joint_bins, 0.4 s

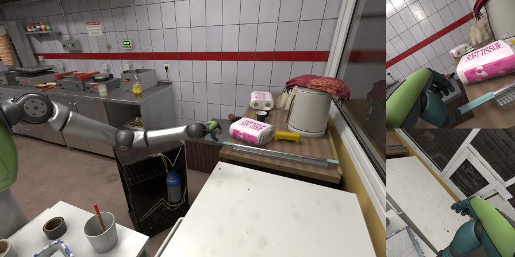R joints 129 18 -69 76 98 -99 39, 462 0 1470, 0 0 -100, 88 47 0, 96, tips 15 -12 123, 21 106 124, 4 106 125, -13 107 122, -28 104 102. L joints 18 47 23 58 -29 -61 79, 401 891 938, 8 53 -85, 21 -84 -50, 37, tips 15 -21 124, 21 -73 126, 4 -73 126, -12 -73 122, -27 -75 109. Camera 891 57 1459, -56 70 -44, 80 60 -4

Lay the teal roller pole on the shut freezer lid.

128 128 128 128 128 128 128 255 128 128 128 128 128 128 128 128 128 128 128 128 128 128 128 141 126 118 94 114 148 148 100 128 128 128 128 128 128 128 128 128 128 128 128 128 128 128
